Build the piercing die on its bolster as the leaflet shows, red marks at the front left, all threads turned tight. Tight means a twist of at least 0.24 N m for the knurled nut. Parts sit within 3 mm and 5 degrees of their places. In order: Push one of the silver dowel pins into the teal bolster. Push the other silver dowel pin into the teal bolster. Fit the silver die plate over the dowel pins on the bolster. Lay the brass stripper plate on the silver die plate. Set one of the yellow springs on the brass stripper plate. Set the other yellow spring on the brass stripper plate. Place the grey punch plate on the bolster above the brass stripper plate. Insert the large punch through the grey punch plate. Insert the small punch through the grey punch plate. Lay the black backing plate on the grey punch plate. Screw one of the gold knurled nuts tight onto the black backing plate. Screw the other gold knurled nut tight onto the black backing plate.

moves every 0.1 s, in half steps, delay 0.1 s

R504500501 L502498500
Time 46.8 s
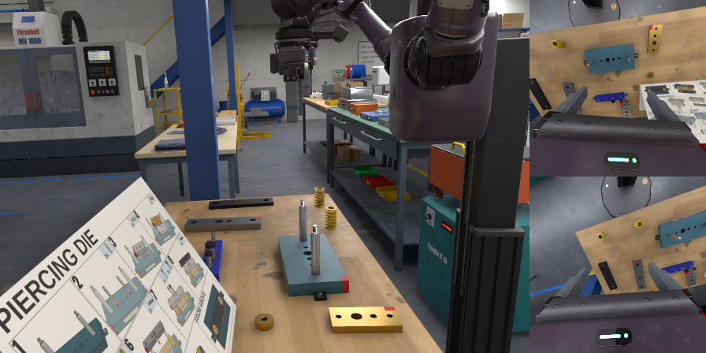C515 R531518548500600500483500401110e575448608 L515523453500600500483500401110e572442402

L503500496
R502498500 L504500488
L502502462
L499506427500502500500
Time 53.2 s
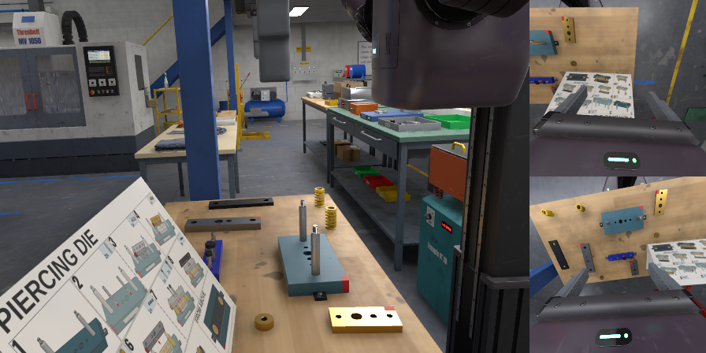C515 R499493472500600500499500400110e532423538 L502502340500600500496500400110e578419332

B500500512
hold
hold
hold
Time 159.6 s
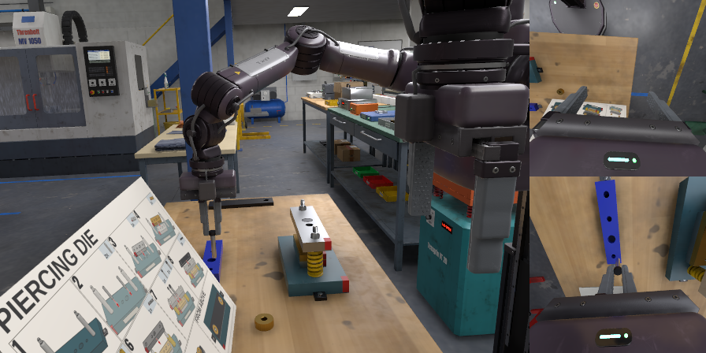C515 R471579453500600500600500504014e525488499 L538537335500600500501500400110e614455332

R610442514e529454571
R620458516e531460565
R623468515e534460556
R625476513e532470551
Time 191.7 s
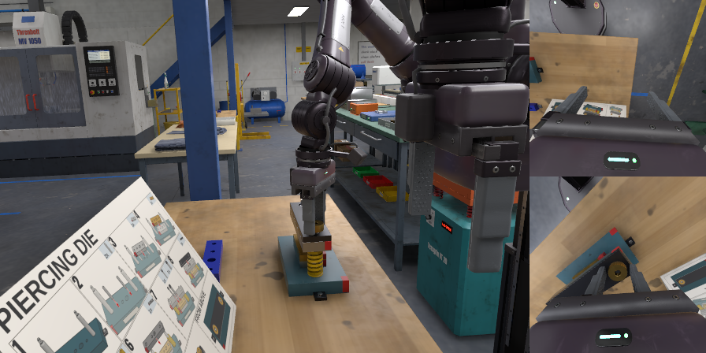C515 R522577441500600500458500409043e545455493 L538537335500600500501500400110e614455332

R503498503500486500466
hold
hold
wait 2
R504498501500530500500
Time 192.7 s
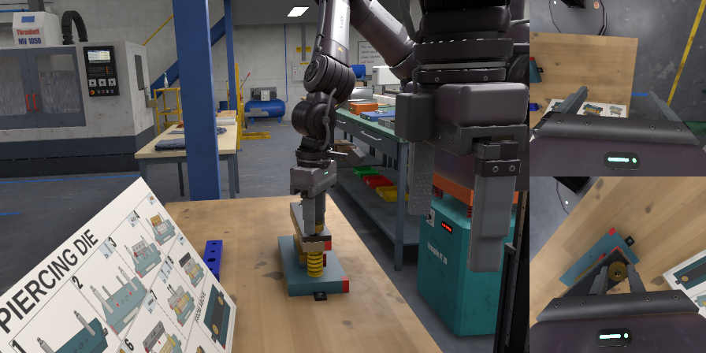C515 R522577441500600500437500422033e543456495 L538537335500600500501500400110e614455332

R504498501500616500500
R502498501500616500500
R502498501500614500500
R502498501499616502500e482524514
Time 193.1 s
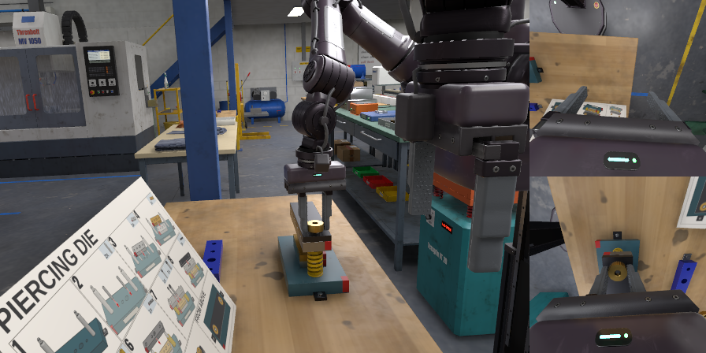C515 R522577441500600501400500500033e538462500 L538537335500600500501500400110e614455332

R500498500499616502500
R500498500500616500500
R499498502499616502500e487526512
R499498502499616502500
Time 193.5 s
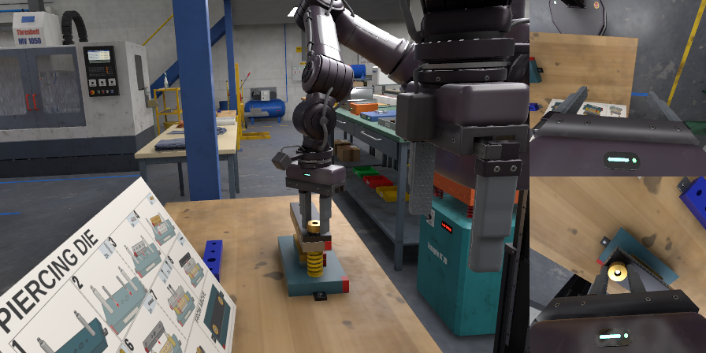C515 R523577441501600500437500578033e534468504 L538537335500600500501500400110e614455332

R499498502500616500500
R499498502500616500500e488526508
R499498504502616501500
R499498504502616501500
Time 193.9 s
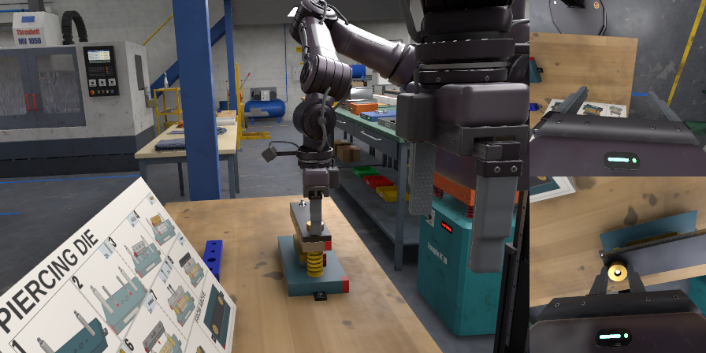C515 R523577441501600500521500598033e531474507 L538537335500600500501500400110e614455332

R499498504502616501500e489524507
R499498504502616501500
R500498504502616501500
R500498504500616500500e496512499
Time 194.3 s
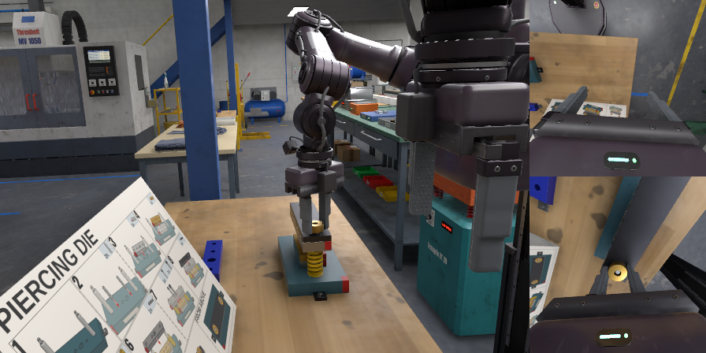C515 R523577440500600500589500545033e529480509 L538537335500600500501500400110e614455332

R500498504500618500500e501494496
R502498505500618500500e500502496
R502498505500612500510e501496496
R502498505501596498500
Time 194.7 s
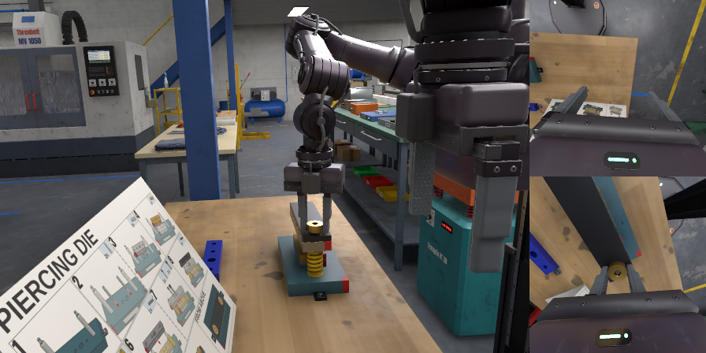C515 R522577440500600500595500469033e528482510 L538537335500600500501500400110e614455332

R502498505500574500500e498504499
R502498505500540500500
R503498503500508500500
R504498501500472500500
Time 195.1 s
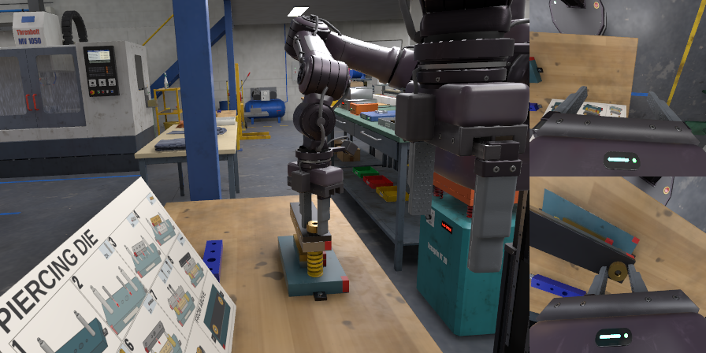C515 R522577441500600500555500417043e528482510 L538537335500600500501500400110e614455332

R504498501500440500500
R504500501500412500500
R502500501500392500500e509476488
R501498503500386500500
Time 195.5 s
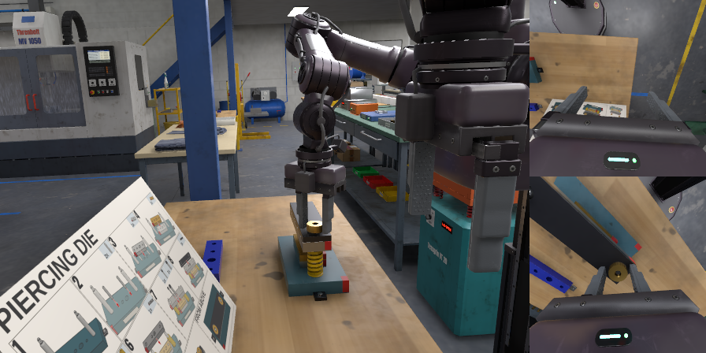C515 R522577441500600500578500438043e529480510 L538537335500600500501500400110e614455332

R503498503500384500500e511472489
R503498503500384500500
R501498503500384500500e511474483
R501500503500384500500
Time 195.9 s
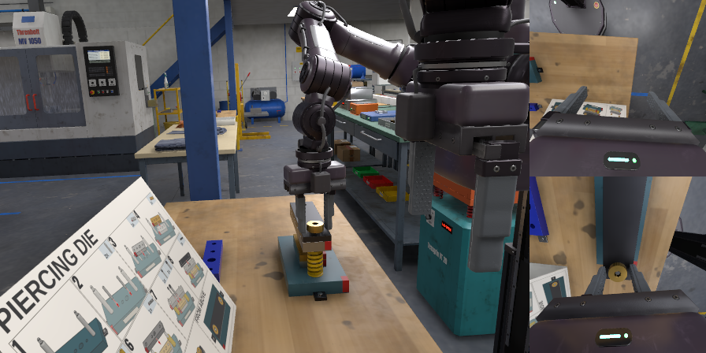C515 R522577441500600500595500531043e531474507 L538537335500600500501500400110e614455332

R501498503500384500500e513472483
R504498501500384500500
R502498501498384499500e515474484
R501500503498384499500
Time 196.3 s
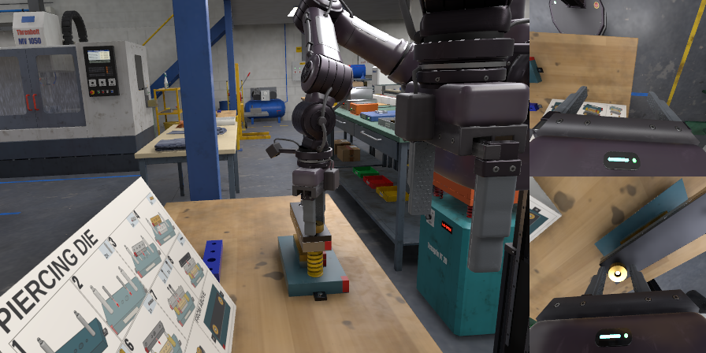C515 R522577441500600501535499594043e534468504 L538537335500600500501500400110e614455332

R501498503499384502500
R503498503499384502500e519472477
R503500503500386500500
R501498503500386500500
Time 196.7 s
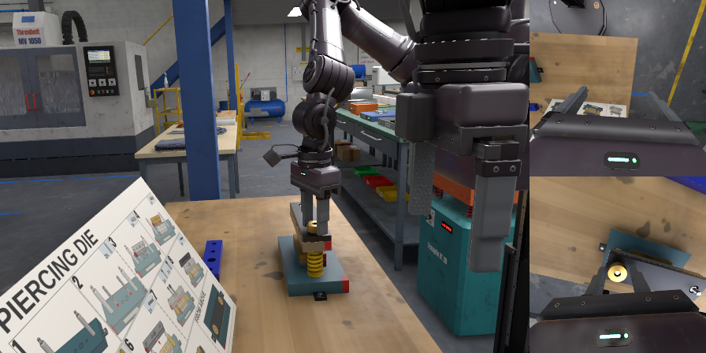C515 R522577441500600500459500591043e538462500 L538537335500600500501500400110e614455332

R502498501500384500500e521476474
R502498501500384500500
R503500503500384500500e513486483
R503500503500384500500e505496493
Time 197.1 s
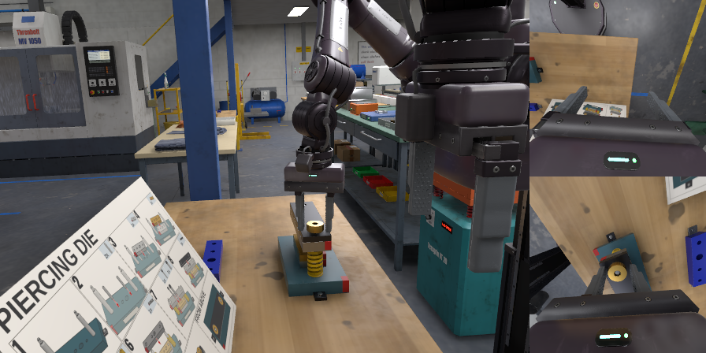C515 R522577441500600501401499514043e543456495 L538537335500600500501500400110e614455332

R501498503500384500500e498502499
R501498503501384498500e498502499
R501500503501388498460e499500497
R502500501500404500460
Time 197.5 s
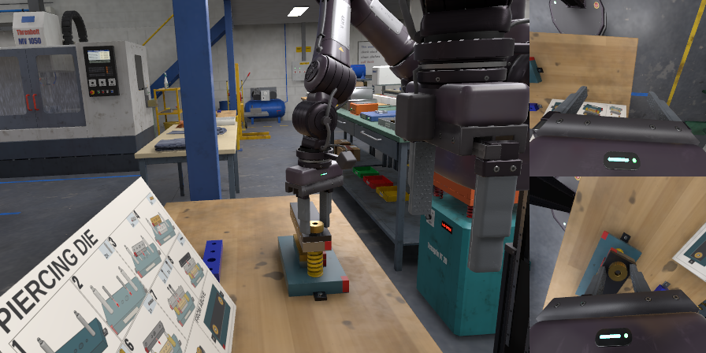C515 R522577441500600500427500431043e544455494 L538537335500600500501500400110e614455332

R502498501498426499460
R503498503500460500500
R503498503500488500500
R503500503500498500467
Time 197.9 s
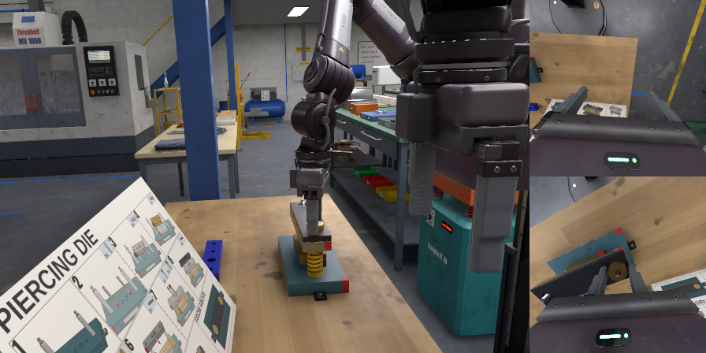C515 R522577441500600500474500403033e545454492 L538537335500600500501500400110e614455332

hold
hold
hold
R503500503500530500500
R503500503500564500500
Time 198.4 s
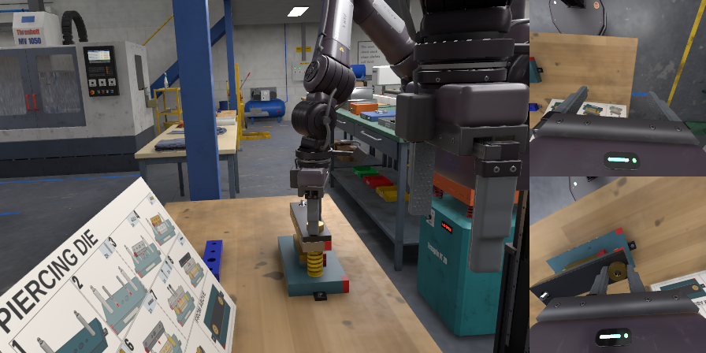C515 R522577441500600500472500404032e545454492 L538537335500600500501500400110e614455332

R503500503500590500500
R503500503500606500500
R503500503500614500500e478524517
R502500501500616500500
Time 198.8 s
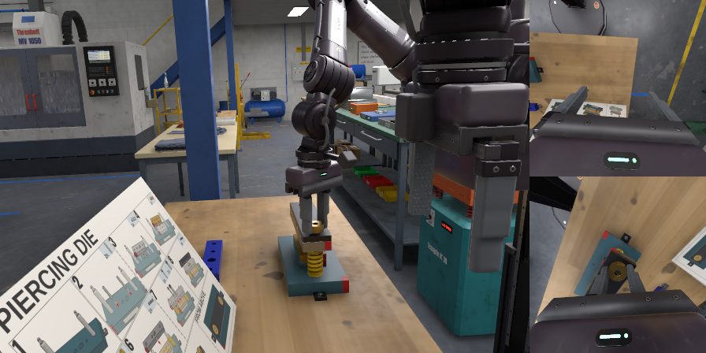C515 R522577441500600500415500447032e541458497 L538537335500600500501500400110e614455332

R502500501500616500500
R502500501500616500500
R501500503500616500500e484526515
R501500503500616500500
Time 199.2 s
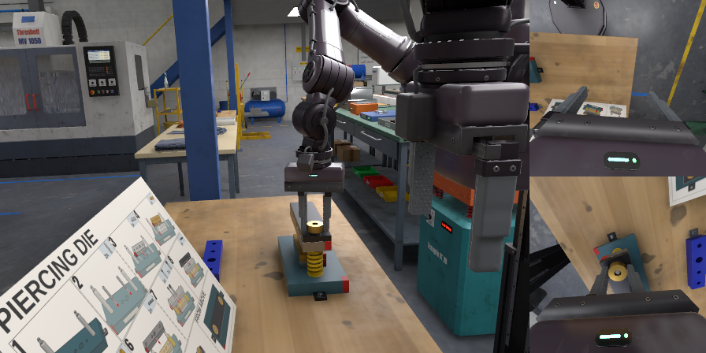C515 R522577441500600500405500532032e537464501 L538537335500600500501500400110e614455332

R501500503500616500500
R499500502500616500500
R499500502500616500500e486526508
R499500502500616500500
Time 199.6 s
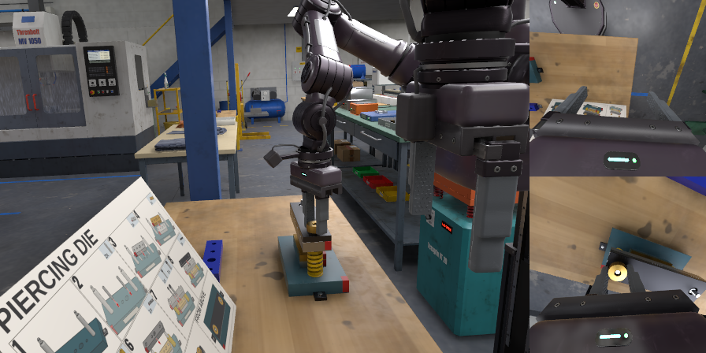C515 R523577441501600500466500594032e533470505 L538537335500600500501500400110e614455332

R499500502502616501500
R499500502502612501500e487524506
R500500504500584500500
R500500504500554500500
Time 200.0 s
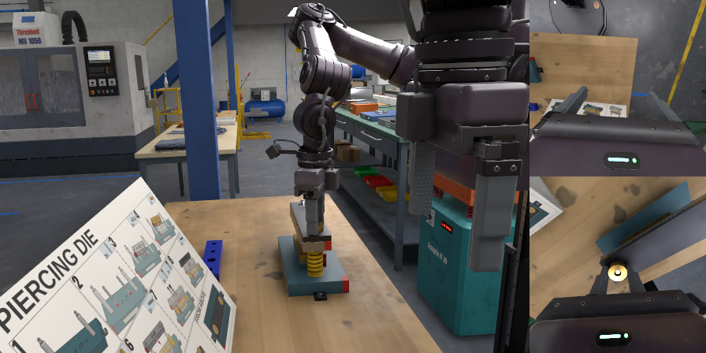C515 R523577441500600500548500588032e531476508 L538537335500600500501500400110e614455332

R500500504502540501500
R500500504500538500500
R500500504500538500500
R500500504502544501500
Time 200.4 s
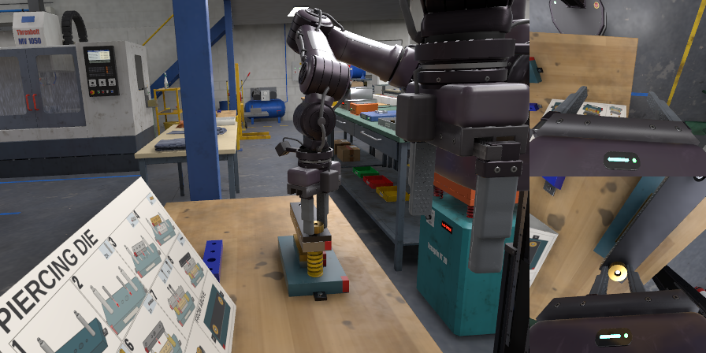C515 R523577440500600500573500568032e529479509 L538537335500600500501500400110e614455332

R500500504500572500500e496510499
R500500504500600500500
R500500504500612500500e496512499
R500500504500616500500e500500496
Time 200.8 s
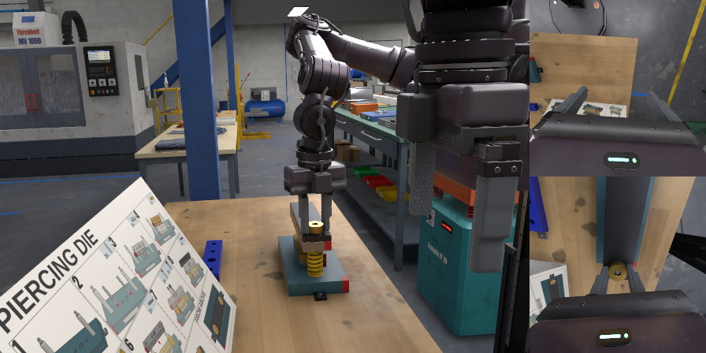C515 R522577440500600500597500524032e528481510 L538537335500600500501500400110e614455332

R500500504500616500500
R502500505500612500511e500498496
R502500505501598498500e502490494
R502500505501574498500
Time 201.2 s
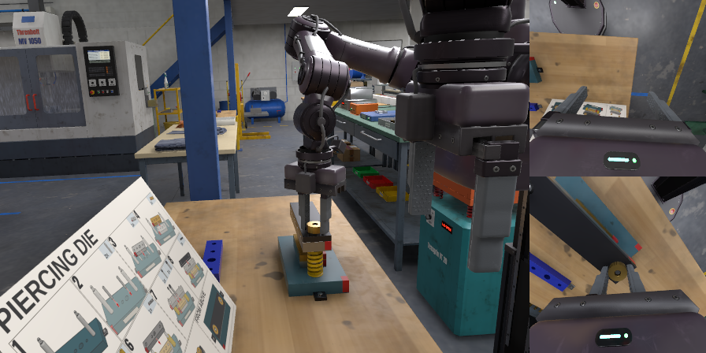C515 R522577440500600500574500433032e528482510 L538537335500600500501500400110e614455332

R503498503500540500500
R502498501500508500500
R502498501500472500500
R504500501500440500500
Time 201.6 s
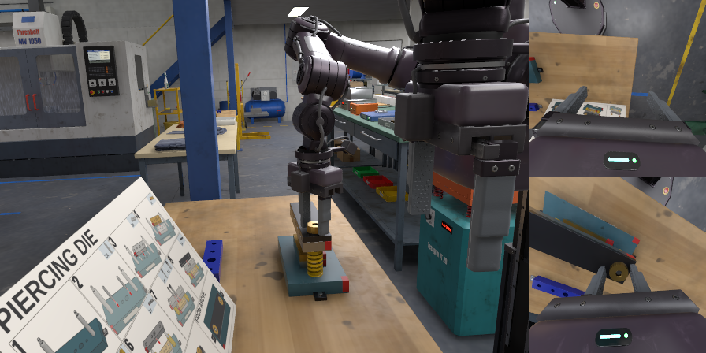C515 R522577441500600500555500417043e528482510 L538537335500600500501500400110e614455332

R504500501500412500500e507478494
R502498501500392500500
R502498501500386500500
R501498503498386499500e511474489
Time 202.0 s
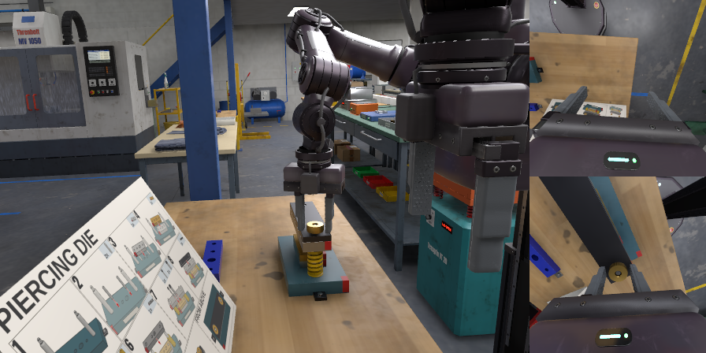C515 R522577441500600501597500476043e529478508 L538537335500600500501500400110e614455332

R503500503498384499500
R503498503499384502500
R501498503499384502500e513472483
R502498501500384500500
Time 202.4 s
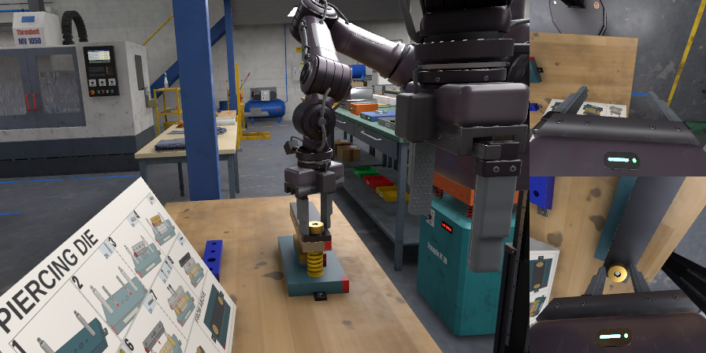C515 R522577441500600500579500561043e532473507 L538537335500600500501500400110e614455332

R504500501500384500500e513472482
R501500503500384500500
R501498503500384500500
R501498503500384500500e519474479
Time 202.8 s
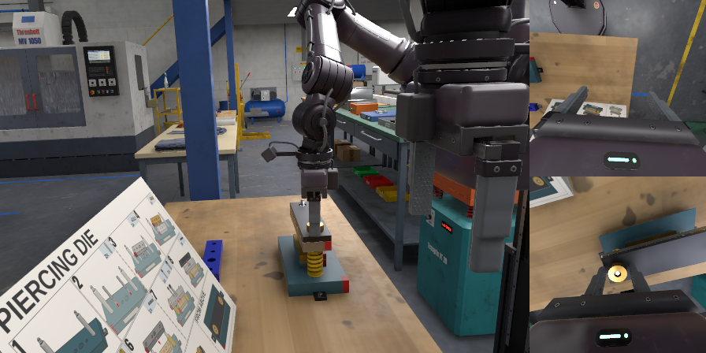C515 R522577441500600501502499600043e535466503 L538537335500600500501500400110e614454332

R503498503498384499500
R503498503500384500500e519474477
R501500503500386500500
R502500501500386500500
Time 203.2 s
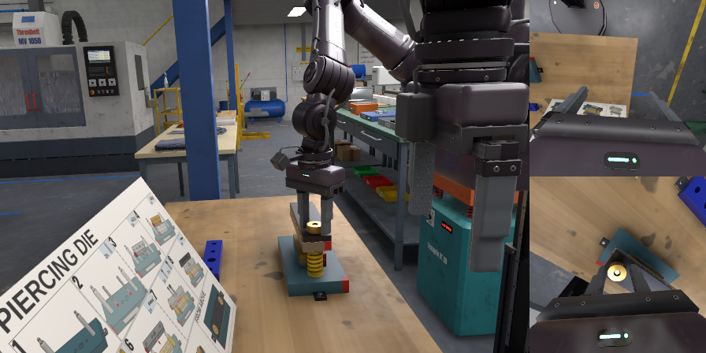C515 R522577441500600501423499564043e539460498 L538537335500600500501500400110e614455332

R502498501498384499500e523476474
R501498503498384499500e512486485
R501498503500384500500e505496493
R503500503500384500500e499502497
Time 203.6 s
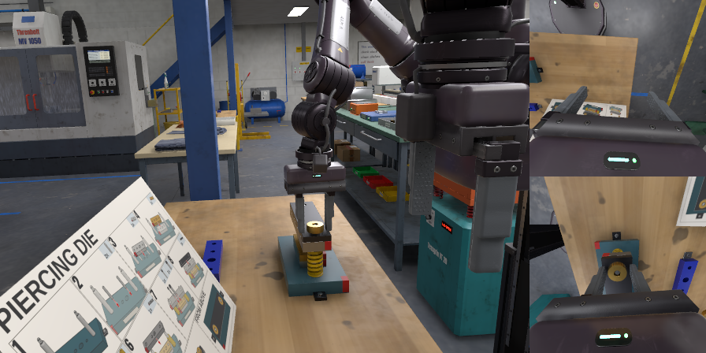C515 R522577441500600500402500481043e543456494 L538537335500600500501500400110e614455332

R503500503500384500500e499502497
R502498501500388500460e500500496
R502498501500404500460
R502498501500426500460
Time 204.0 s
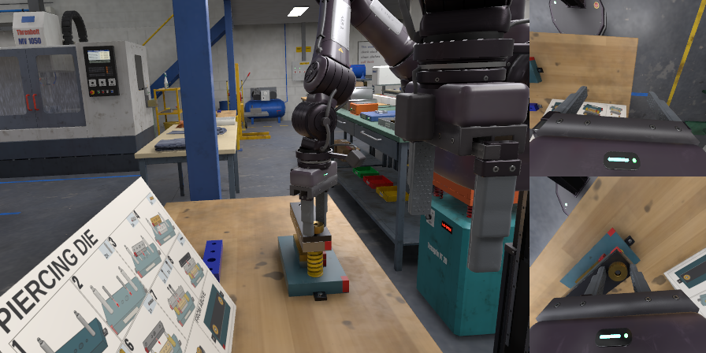C515 R522577441500600500451500413043e544455494 L538537335500600500501500400110e614455332

R503500503500460500500
R503500503500486500462
hold
hold
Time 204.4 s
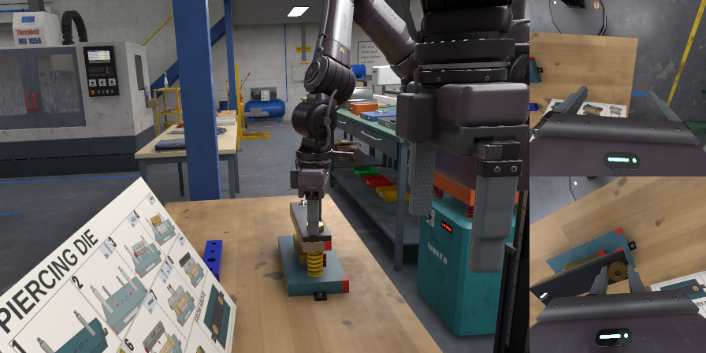C515 R522577441500600500475500403033e545454492 L538537335500600500501500400110e614455332

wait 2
R503500503500532500500
R503500503500564500500
R503500503498588499500
R501500503498606499500
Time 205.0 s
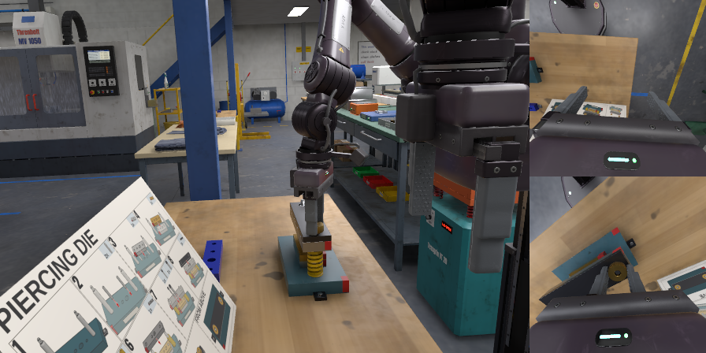C515 R522577441500600500453500412033e544455494 L538537335500600500501500400110e614455332

R501500503500614500500e478524517
R501500503500616500500
R501500503500618500500
R501500503500616500500
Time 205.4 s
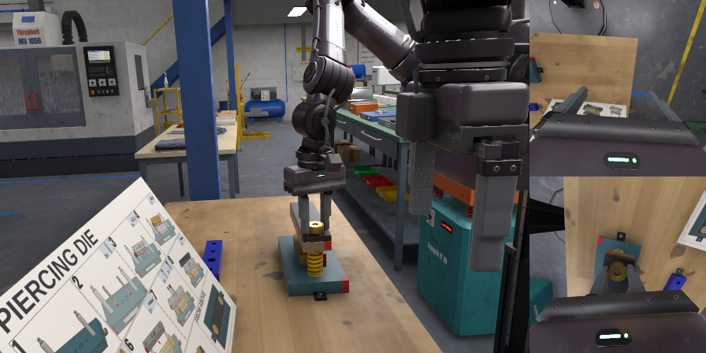C515 R522577441500600500403500477033e539461499 L538537335500600500501500400110e614455332

R501500503500616500500e482526513
R501500503500616500500
R501500503500616500500
R501500503500616500500
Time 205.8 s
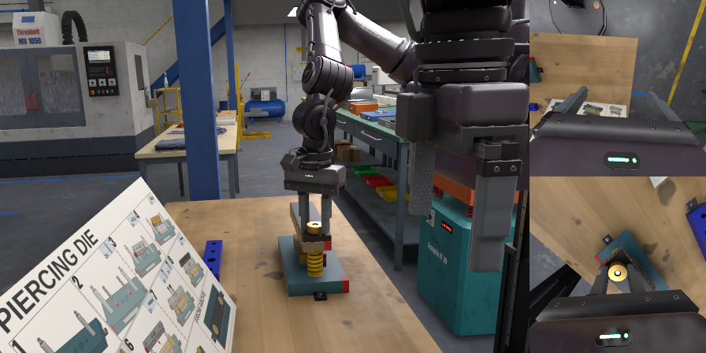C515 R522577441500600500421500562033e535467503 L538537335500600500501500400110e614455332

R501500503500616500500e486524508
R501500503500616500500
R501500503500616500500
R501500503500616500500
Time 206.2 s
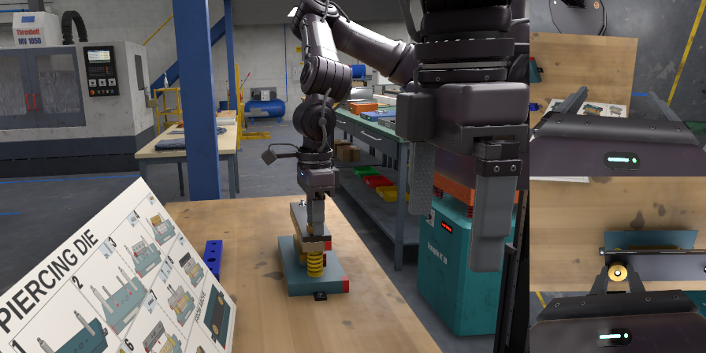C515 R523578441500600500488500599033e532473507 L538537335500600500501500400110e614454332

R501500503500616500500e490526505
R500498504500616500500
R500498504500618500500
R500498504500616500500e492522503
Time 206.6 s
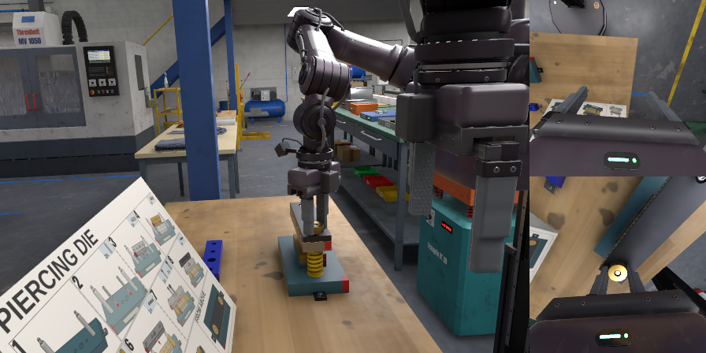C515 R522578441500600500577500564033e529479509 L538537335500600500501500400110e614455332

R500498504500614500500e497508497
R500498504500616500500e500498494
R500498504501616498500
R501498503501612498511e500498496
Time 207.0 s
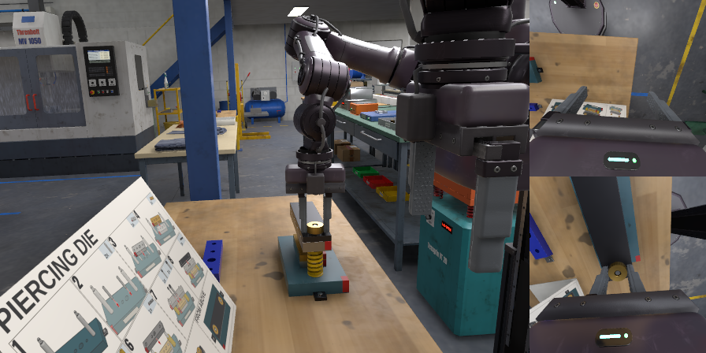C515 R522578441500600500598500480033e528482510 L538537335500600500501500400110e614455332

R501498503500596500500e502490494
R501498503500574500500
R503498503500542500500
R503498503500508500500
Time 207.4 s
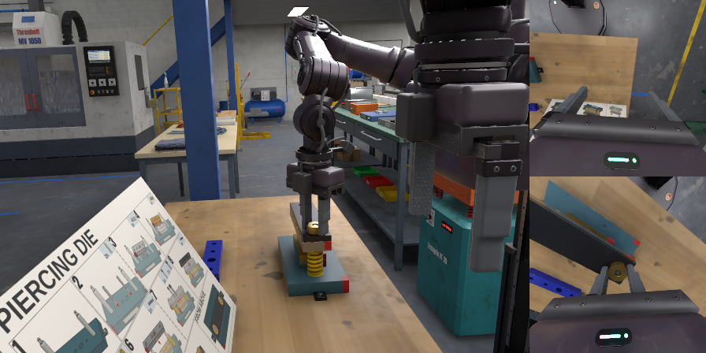C515 R522578441500600500564500423033e528482510 L538537335500600500501500400110e614455332

R503498503500472500500
R502500501500440500500e505482491
R504500500500412500500
R504498501500392500500
